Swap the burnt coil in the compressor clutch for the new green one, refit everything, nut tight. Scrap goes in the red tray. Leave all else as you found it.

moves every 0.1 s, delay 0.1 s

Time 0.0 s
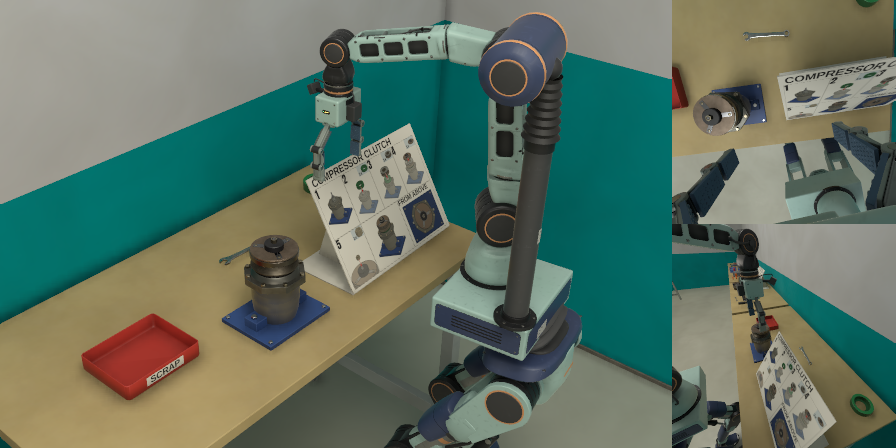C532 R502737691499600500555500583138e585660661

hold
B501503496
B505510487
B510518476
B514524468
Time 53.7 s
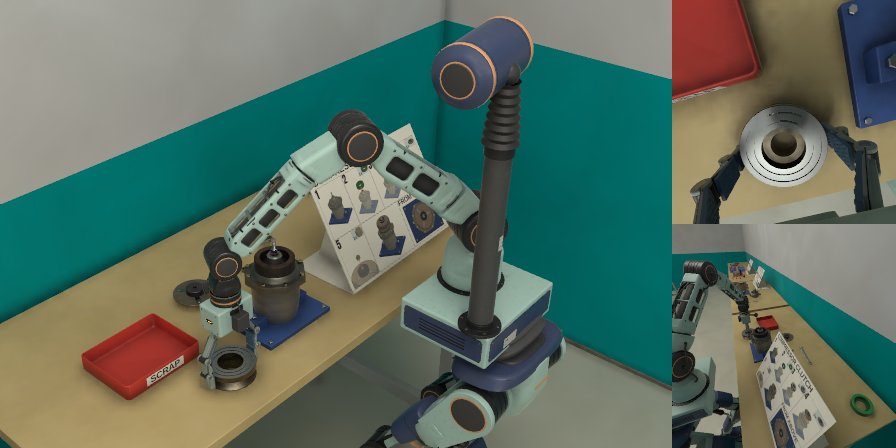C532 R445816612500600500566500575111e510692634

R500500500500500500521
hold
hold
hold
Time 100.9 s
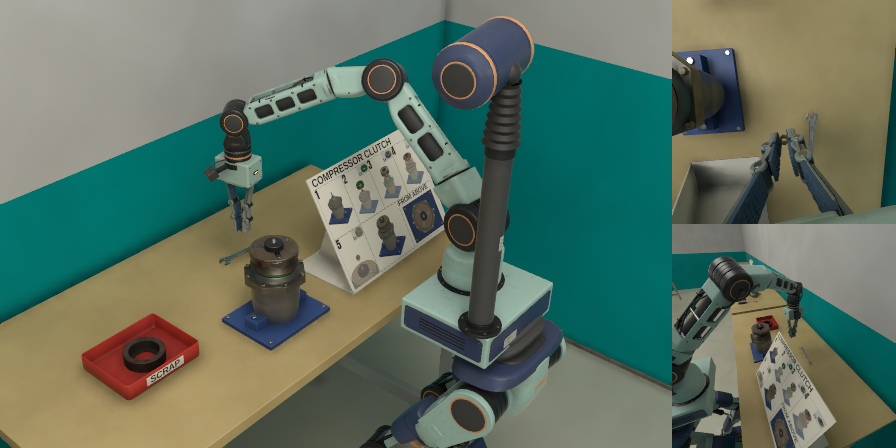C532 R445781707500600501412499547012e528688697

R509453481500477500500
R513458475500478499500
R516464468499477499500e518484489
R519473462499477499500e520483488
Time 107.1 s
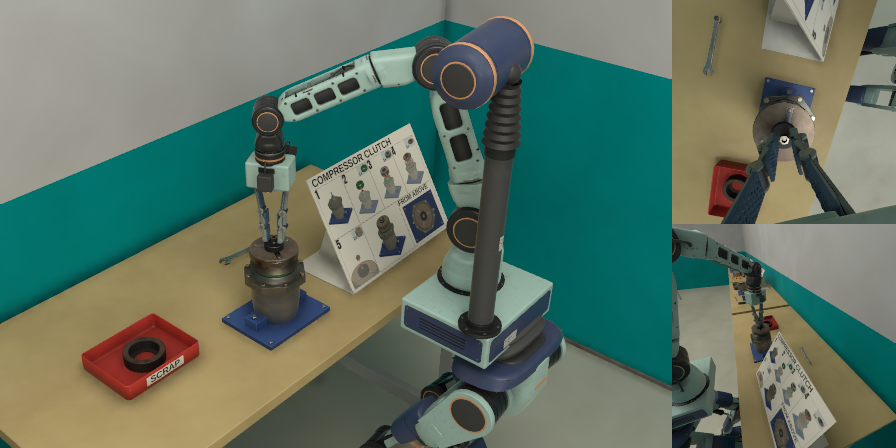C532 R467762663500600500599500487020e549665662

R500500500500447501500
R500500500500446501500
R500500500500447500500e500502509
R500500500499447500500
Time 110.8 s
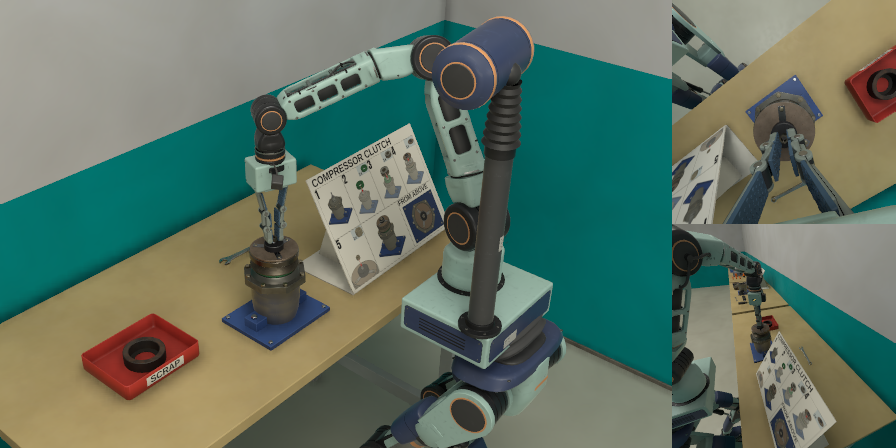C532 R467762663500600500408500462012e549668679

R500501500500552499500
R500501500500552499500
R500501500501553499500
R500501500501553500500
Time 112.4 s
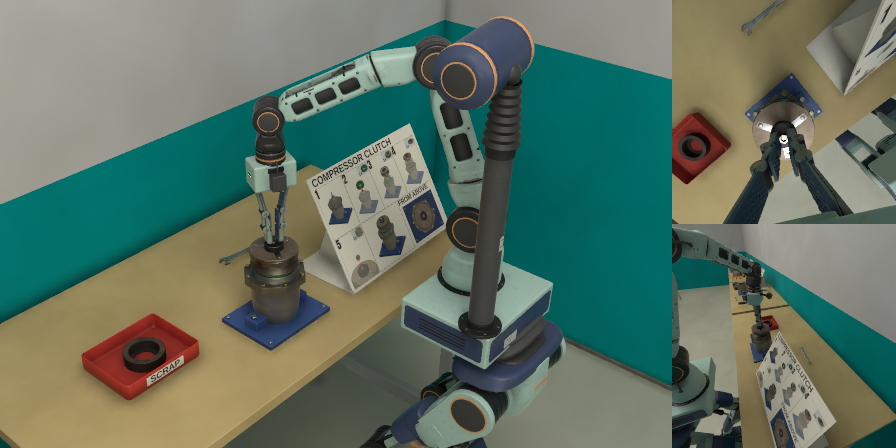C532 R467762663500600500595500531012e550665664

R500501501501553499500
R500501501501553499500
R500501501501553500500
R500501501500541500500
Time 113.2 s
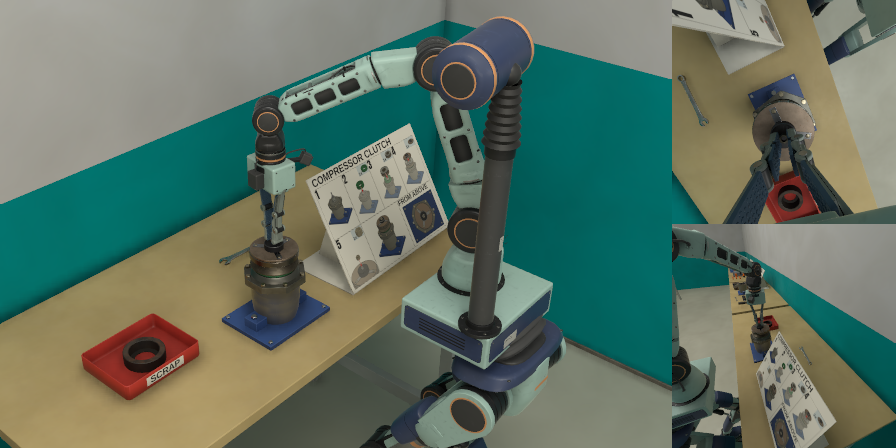C532 R467763663499600500565500424012e550665661

R500501501500500500507
hold
hold
R500500499500496500500
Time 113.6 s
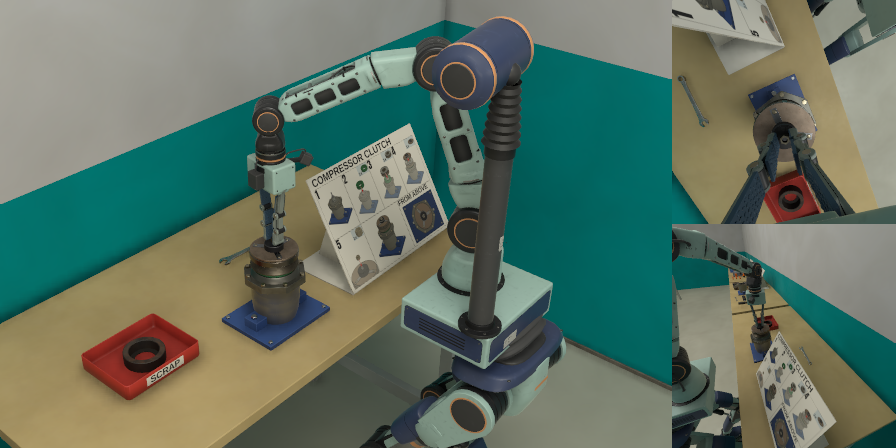C532 R467763663499600500565500424020e550665661

R500500500500478500500
R500500500500458500500
R500500500500449500500
R500500500500447500500
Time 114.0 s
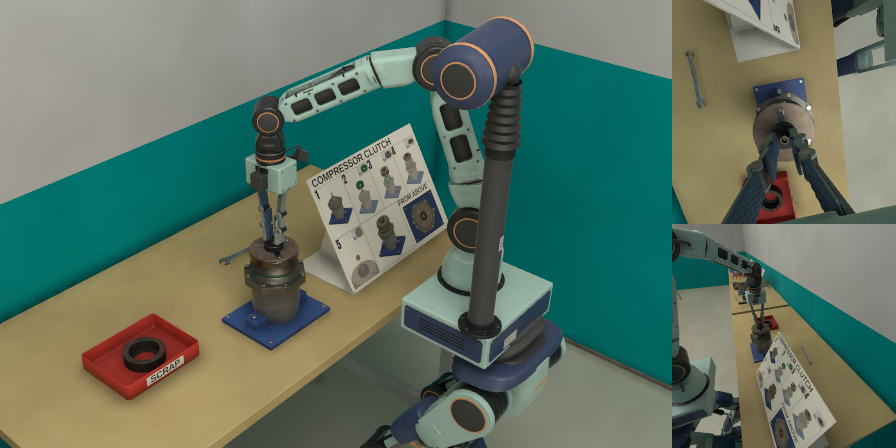C532 R467763663500600500586500449020e550665662

R500500500500447500500
R500500500499447500500
R500500500499447500500
R500500500500447501500
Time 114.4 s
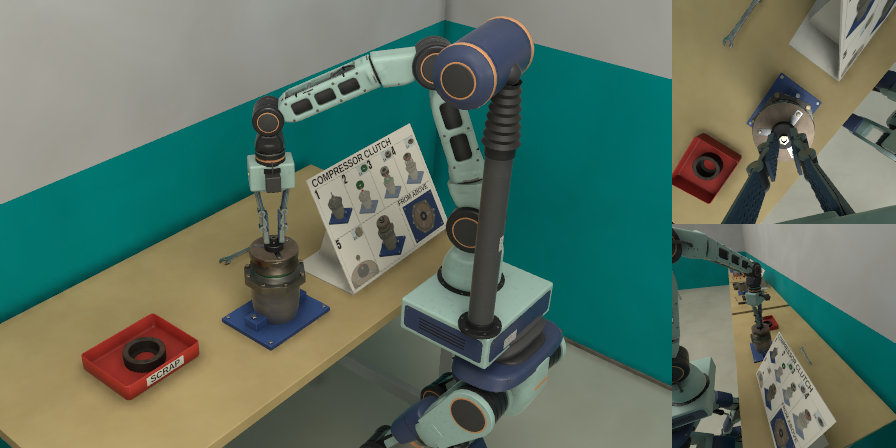C532 R467763663500600500596500526020e549665663

R500500500500447501500
R500499499500447500500e500501509
R500500500500447500500
R500500501499447500500
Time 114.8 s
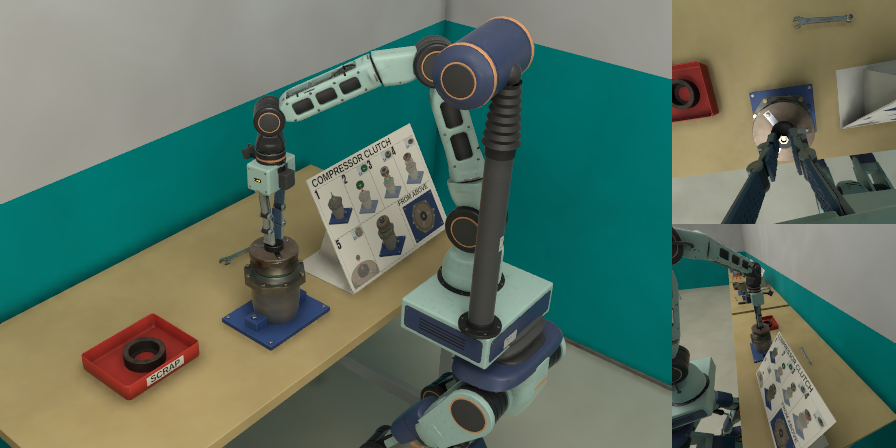C532 R467763663500600500547500588020e550665666

R500500500499447500500
R500500500500447500500
R500500500500447500500
R500500500500447500500
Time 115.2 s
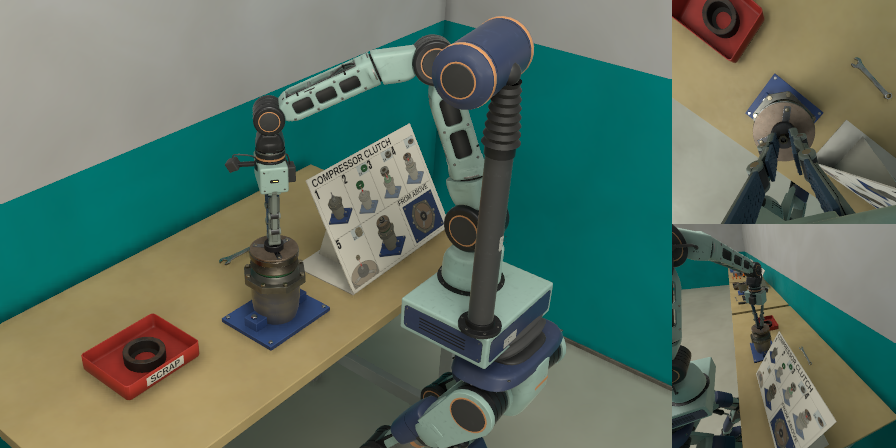C532 R467763663500600500469500595020e550666669

R500500500500447500500
R500500499499447501500
R500500500499447501500
R500500500500447500500
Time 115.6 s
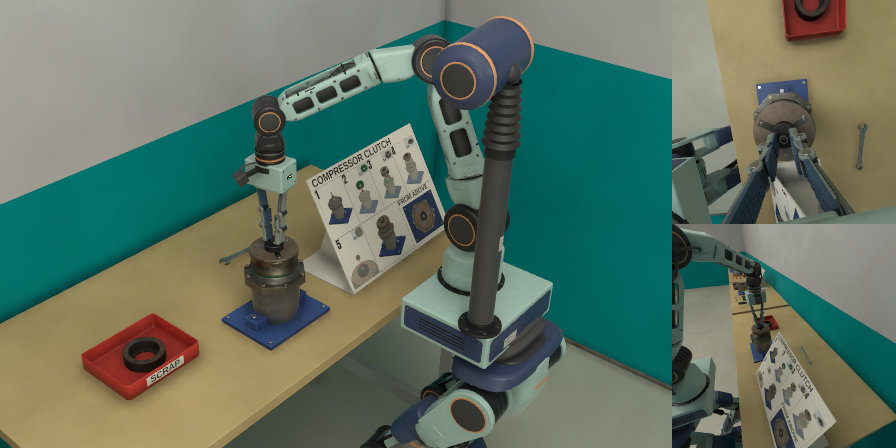C532 R467763663500600500410500544020e550666672

R500500500500448500500e498505515
R500500500500447500500
R500500501500447501500
R500500500499447501500
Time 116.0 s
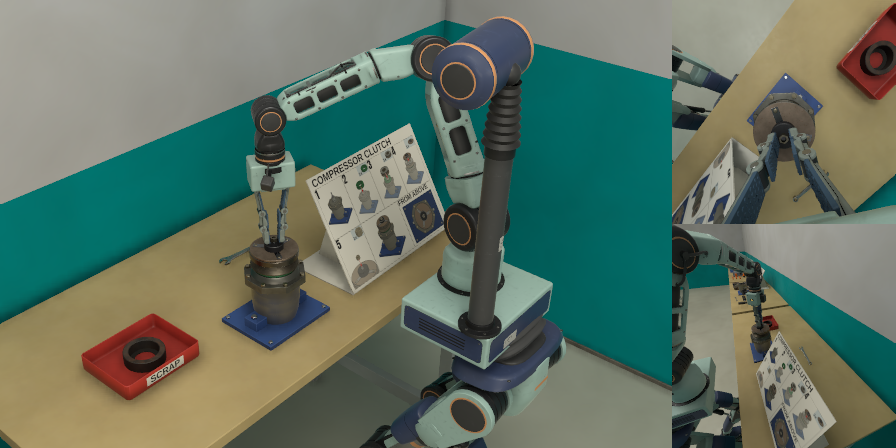C532 R467763663500600500406500466020e549668678

R500500500499447500500
R500500500500450500500
R500500500500470500500
R500500500500490500500
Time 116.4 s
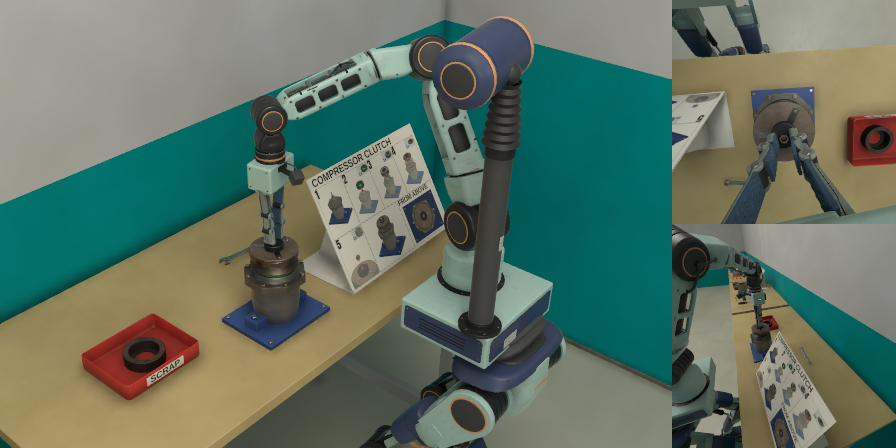C532 R467763663500600500458500409020e548671686

hold
R500500499500500500488
hold
hold
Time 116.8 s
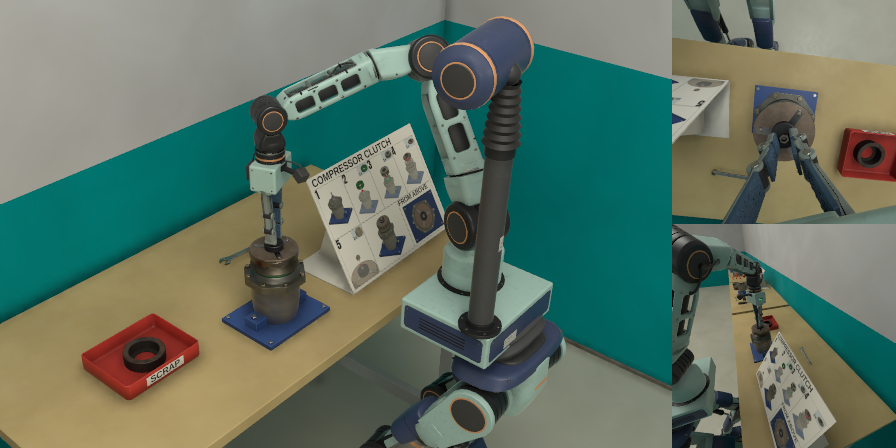C532 R467763663500600500467500406019e548672687

hold
R500500500500504500500
R500500500500523500495
R500501500500543500500
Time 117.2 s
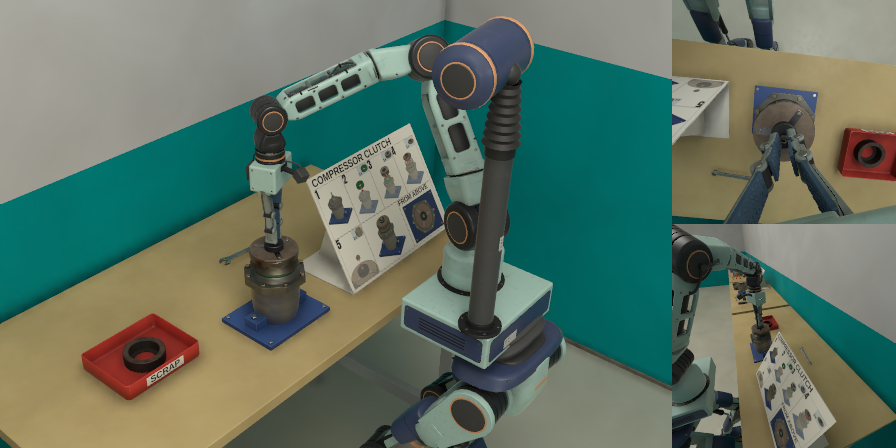C532 R467763663500600500465500407012e548672687

R500501500500551500500
R500501500501553499500
R500501500501553499500
R500501500501552499500
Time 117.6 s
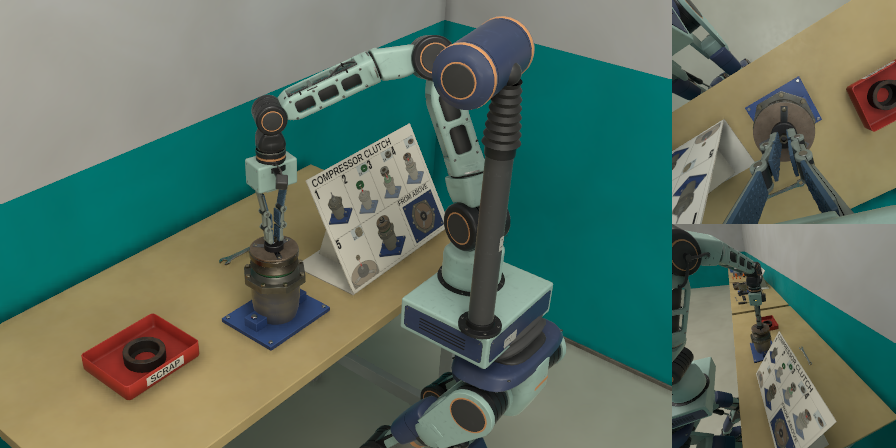C532 R467763663500600500412500453012e549668679

R500501500500552500500e500497490
R500501500500553500500
R500501500501553499500
R500501500501553499500
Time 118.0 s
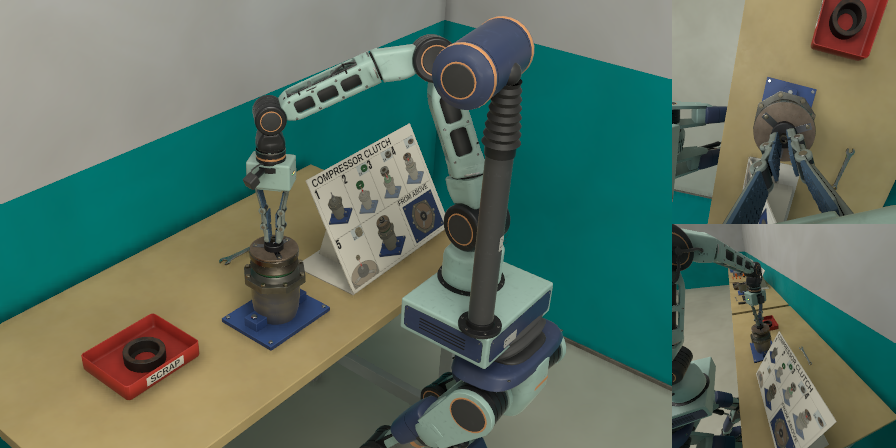C532 R467763663499600499405500531012e550666673

R500501500500552499500
R500501500500553500500
R500501500501554500500
R500501500501553499500
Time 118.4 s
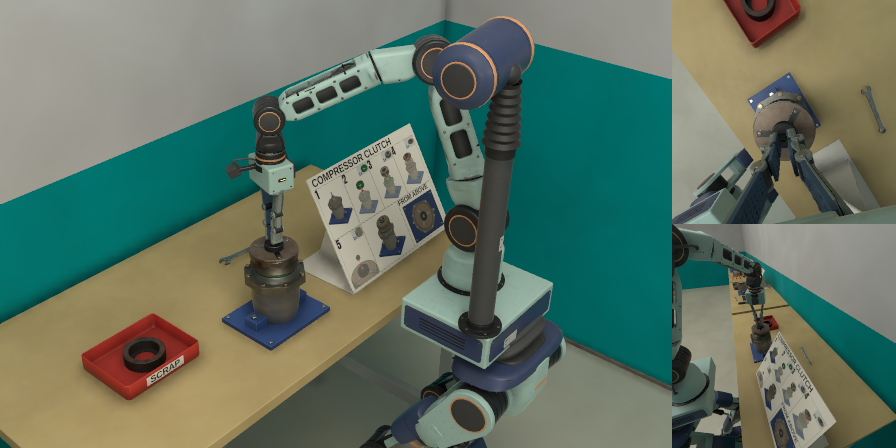C532 R467763663500600500456500590012e550666669

R500501500500553499500
R500501501500552500500
R500501501500553500500
R500501501500553500500
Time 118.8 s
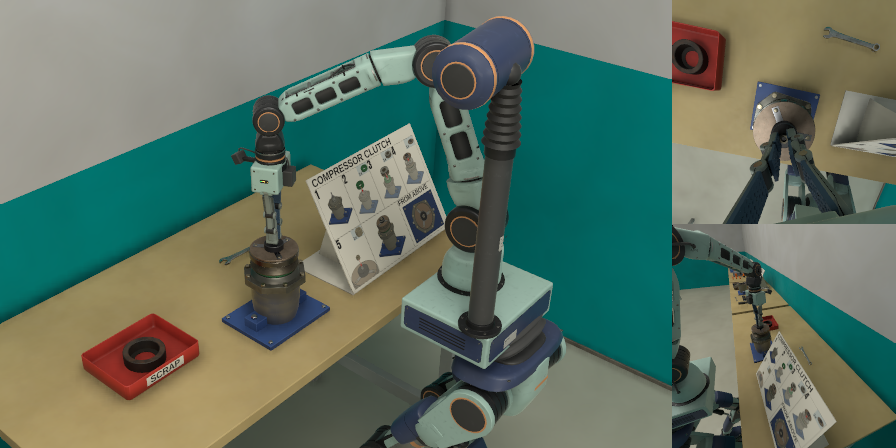C532 R467763663500600500534500594012e550665666

R500501500501553499500
R500501501501553499500
R500501501501554500500
R500501501501553500500
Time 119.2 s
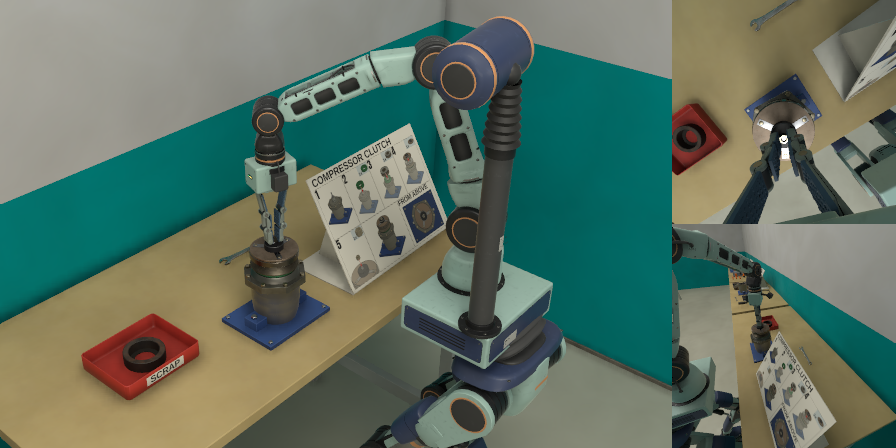C532 R467763663500600500591500540012e549665663

R500501501500553500500
R500501501500553500500
R500501501501553499500e499500500
R500501501501550499500
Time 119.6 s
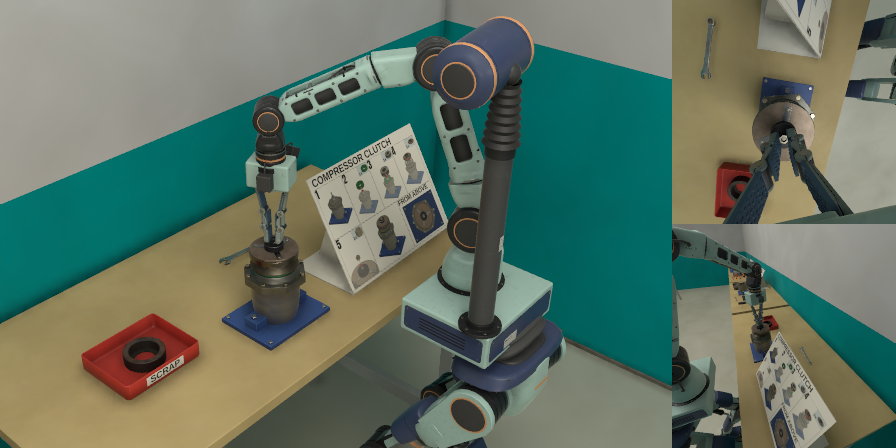C532 R467763663499600499593500462012e550665661

R500501501500531500500
R500501501500510500500
hold
hold
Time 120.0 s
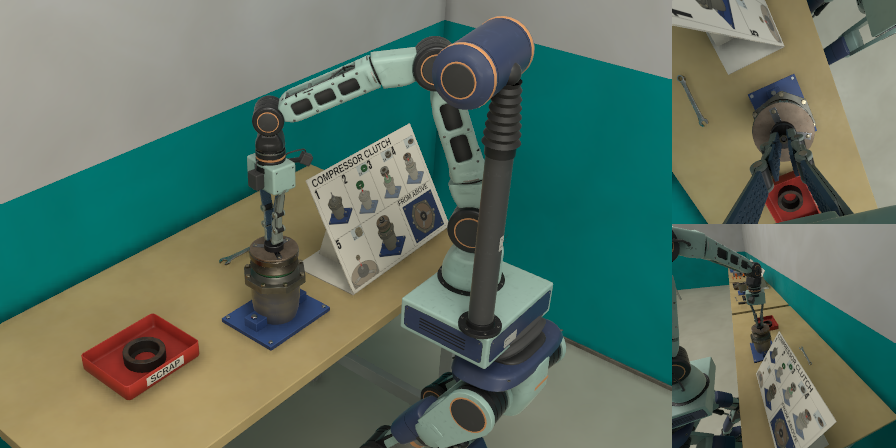C532 R467763663500600500565500424012e549664661

R500501501500500500510
R500501501500500500507
hold
hold
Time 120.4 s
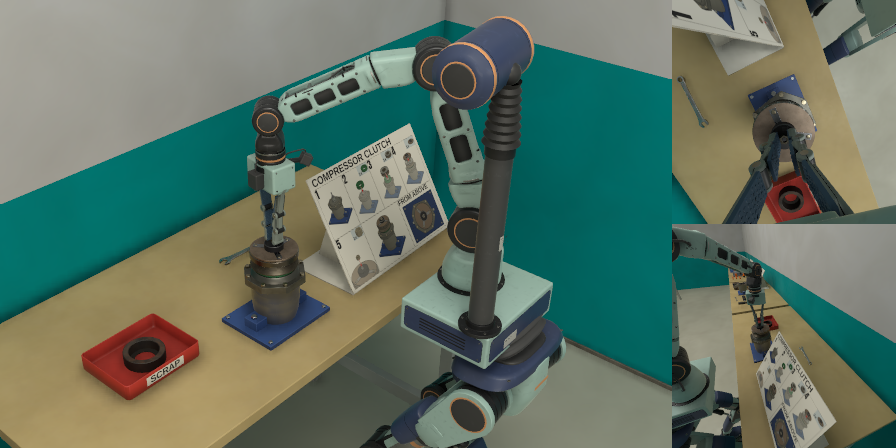C532 R467763663500600500564500423019e549665661

R500500499500487500500
R500500499500466500500
R500500500500452500500
R500500500500448501500
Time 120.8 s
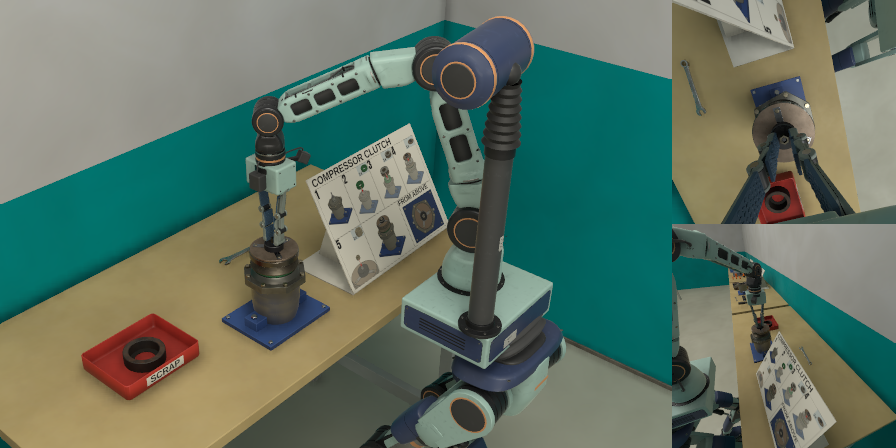C532 R467763663500600500581500441020e549665662

R500500500499447501500
R500499500499447500500
R499500500500447500500
R500500500500447500500
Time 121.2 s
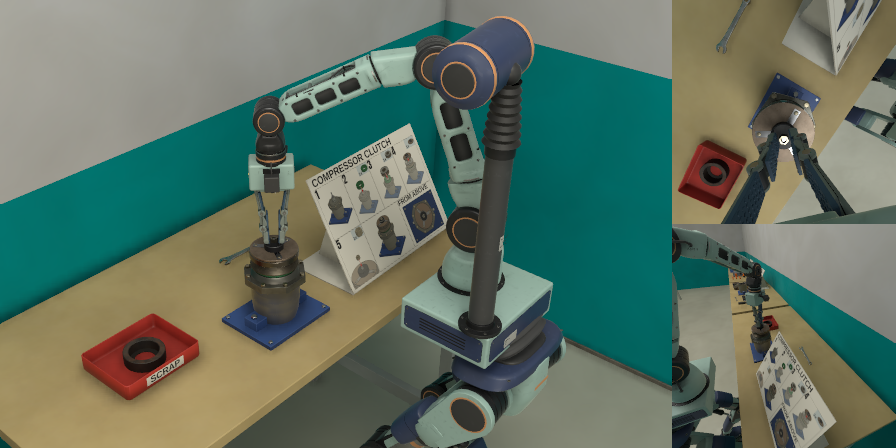C532 R467763663500600500599500517020e550665663

R500500500500447500500
R500500500500447500500
R500500500499447500500
R500500500499447500500
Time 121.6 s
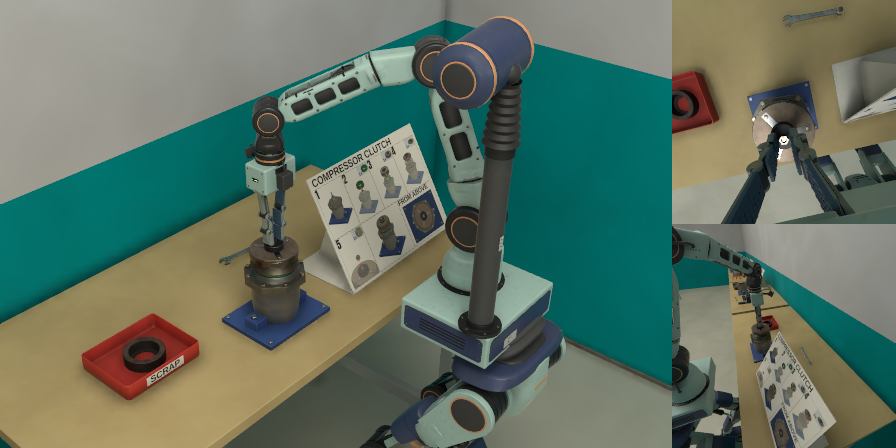C532 R467763663500600500557500582020e549665665

R500500500500447501500
R500500500500447501500e501502509
R500500500500447500500
R500500501499447500500
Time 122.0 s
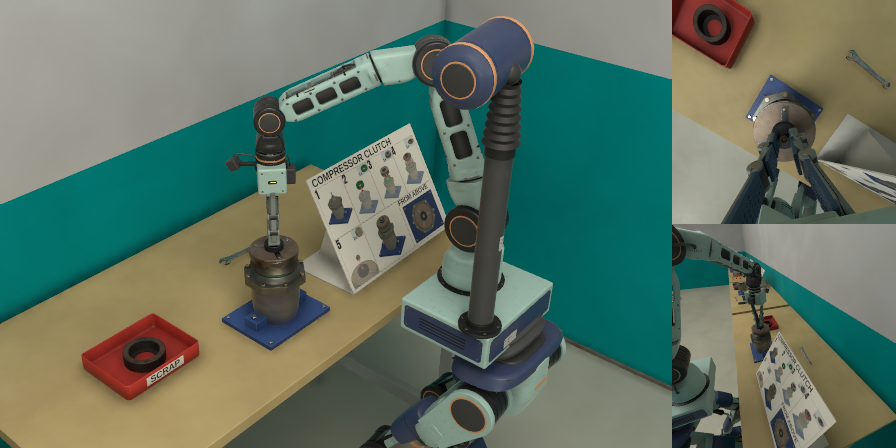C532 R467763663499600500479500598020e550665668

R500500499499447500500
R501500500500447500500
R500500500500448500500
R500500500500447501500
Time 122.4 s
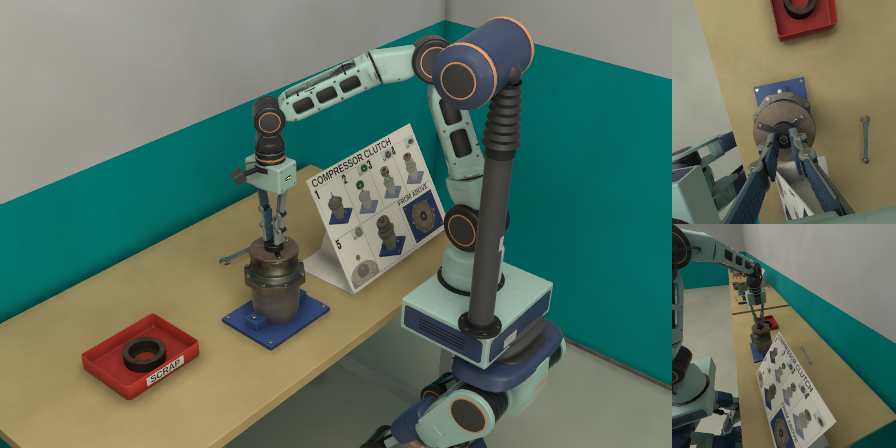C532 R467763663500600500415500553020e549666672

R500500500499447501500
R500500500500447500500
R499500500500447500500e498506518
R500500500500447500500
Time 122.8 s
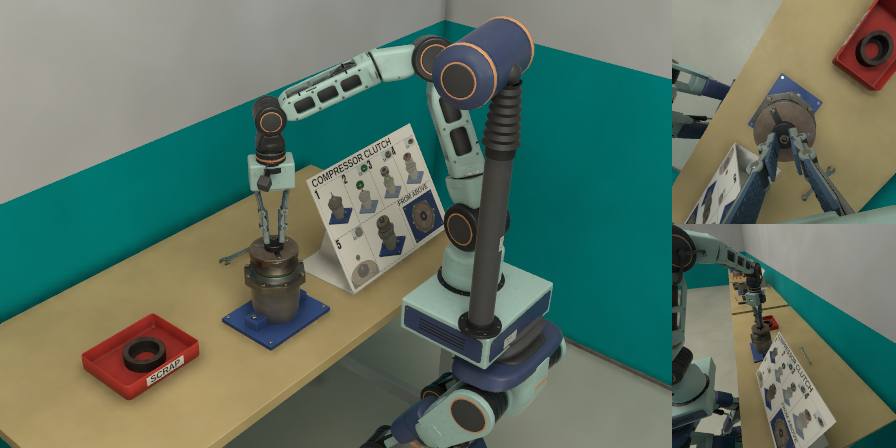C532 R467763663500600500403500476020e549668676

R501500501499447500500
R500500499499447501500
R500500500500459501500
R500500500500481500500
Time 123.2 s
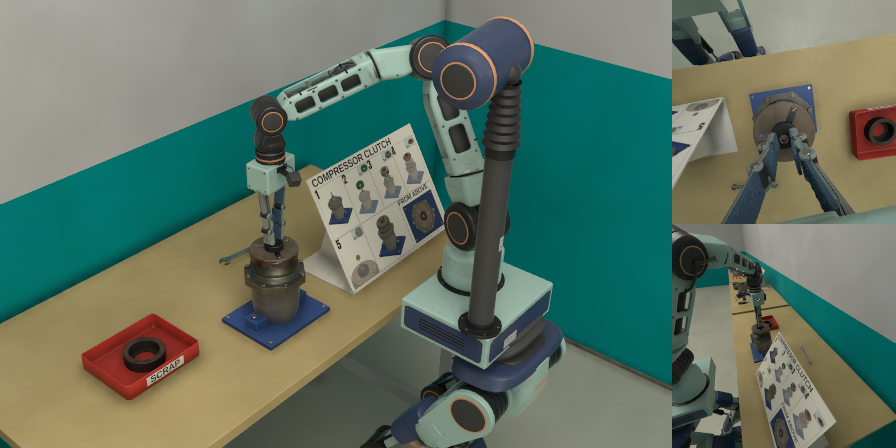C532 R467763663500600500451500413020e549671685

hold
hold
R500500500500501500488
hold
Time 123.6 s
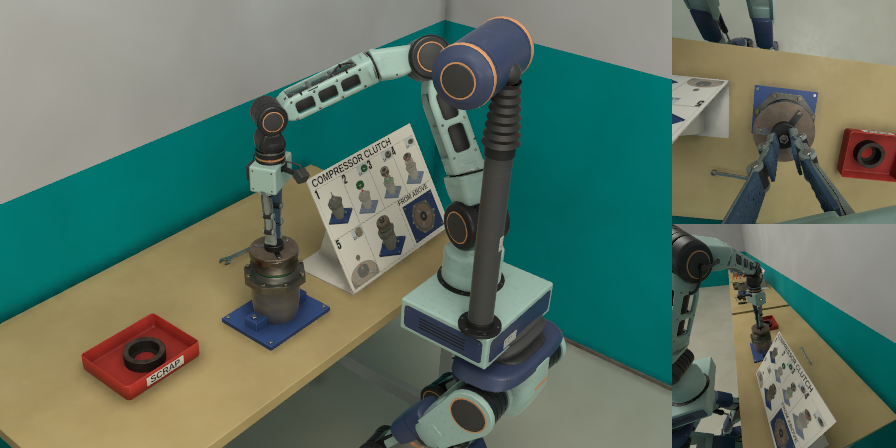C532 R467763663500600500467500406020e548672687

hold
hold
hold
R500500500500500500495
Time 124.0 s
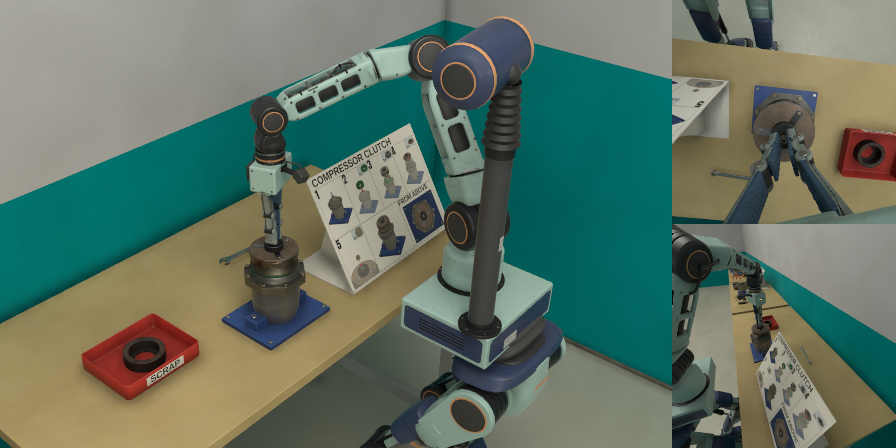C532 R467763663500600500466500406013e548672687

R500500500500512500500
R500500500500533500500
R500500500500548499500
R500500500501552499500
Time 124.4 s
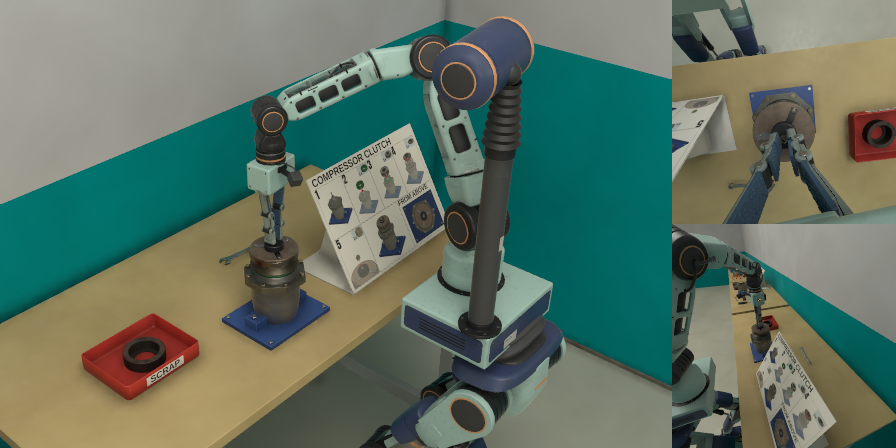C532 R467763663500600500438499422012e549670684

R500500500501553499500
R500500500501553500500
R500500500501553500500
R500500500501552499500
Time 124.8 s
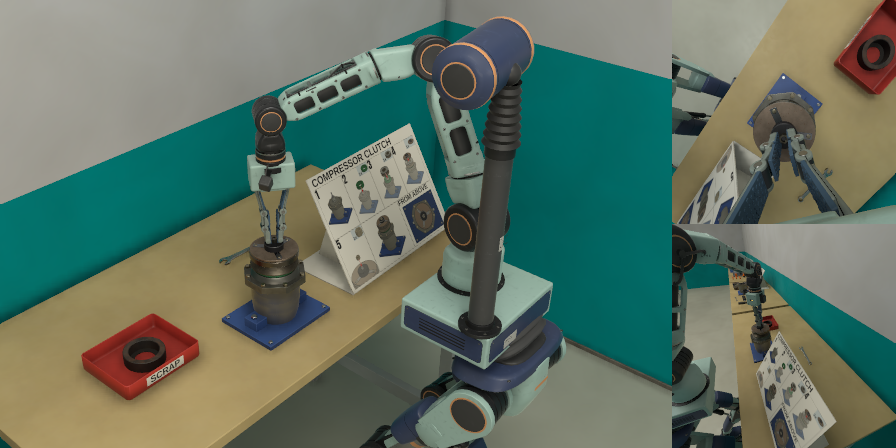C532 R467763663500600500400500491012e550667676

R500500500500553499500
R500500500500553500500
R500501500501553500500
R499501500501553499500
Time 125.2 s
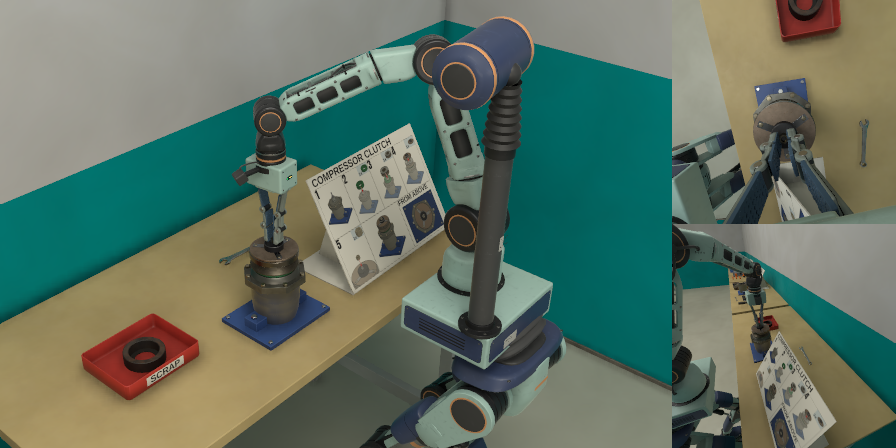C532 R467763663499600500425500566012e550666671

R499501500500553499500
R499501500500553500500
R499501500500553500500
R499501500500553500500e500499498
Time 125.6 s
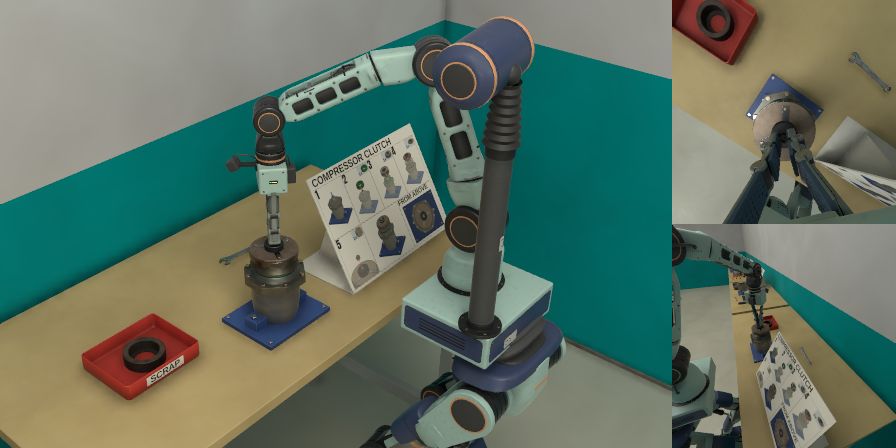C532 R467763663500600500495500600012e550665667

R499501501501553500500
R499501501501553500500
R499501501500553500500
R499501501500553500500
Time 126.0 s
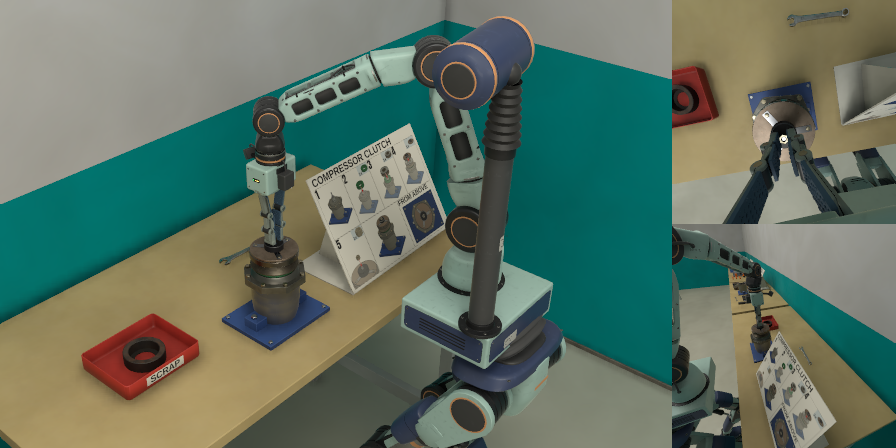C532 R467763663500600500569500573012e549665665

R499501501501552500500
R500501501501553500500
R500501501500553500500
R500501501500553499500
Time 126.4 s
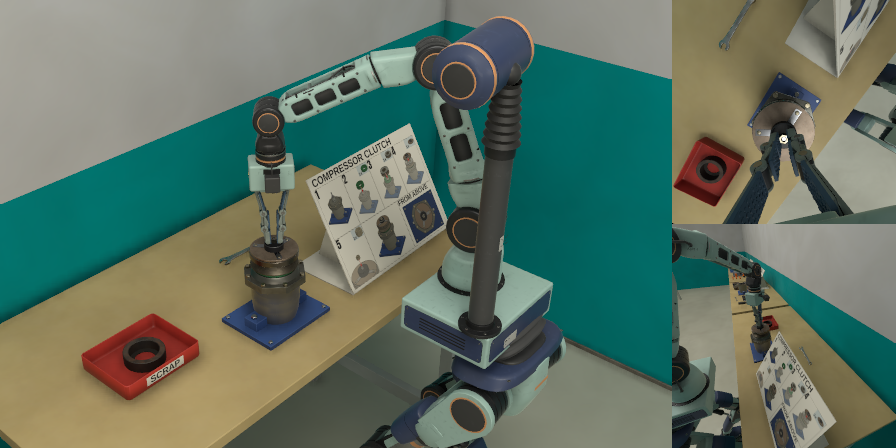C532 R467763663500600500600500501012e550665663

R500501501501553499500
R500501501501552499500
R500501501501541500500
R500501501500520500500
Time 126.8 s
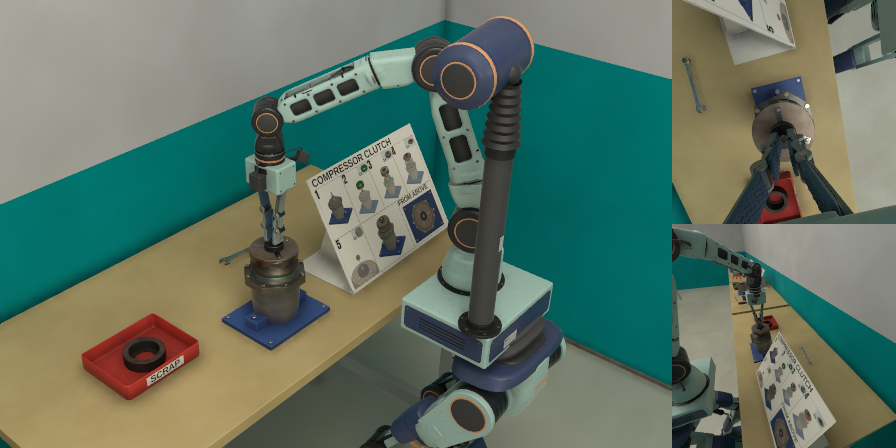C532 R467763663500600500572500430012e549665661

hold
hold
R500501501501499500510
R500501501501499500507
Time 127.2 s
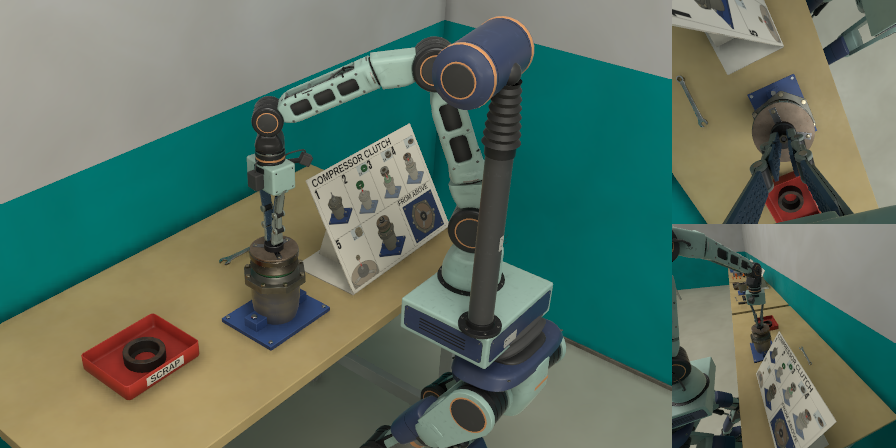C532 R467763663500600500564500423012e549665661

R500500500500500500500
hold
R500500500500496500500
R500500500500477500500
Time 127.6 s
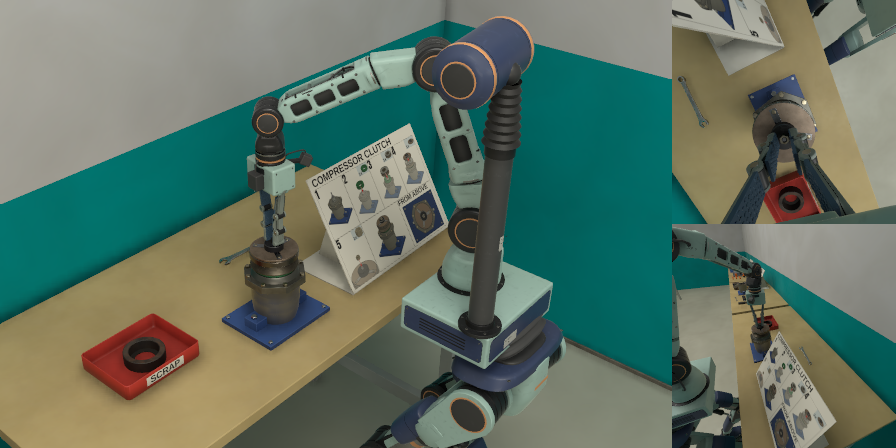C532 R467763663500600500565500424020e549665660

R500500500500458500500
R500500500499449500500
R500500500499447500500
R500500500499447500500
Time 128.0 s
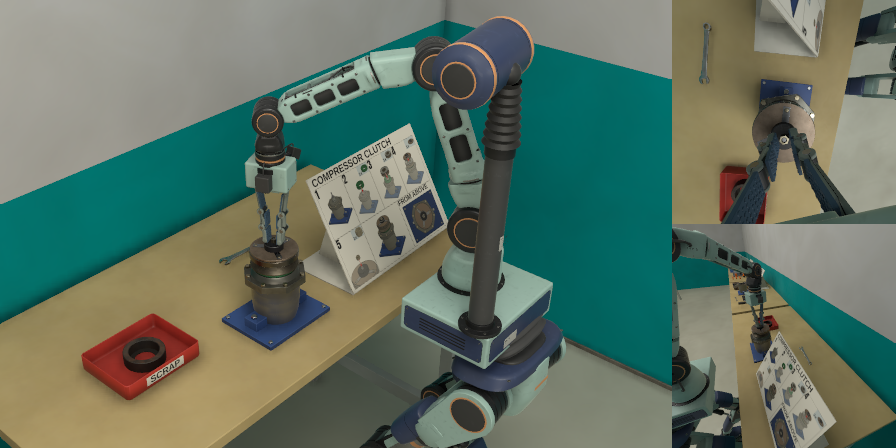C532 R467763663500600500597500476020e549665661

R500500499500447501500
R500500500500447501500e501501508
R500500500500447500500
R500500501499447500500
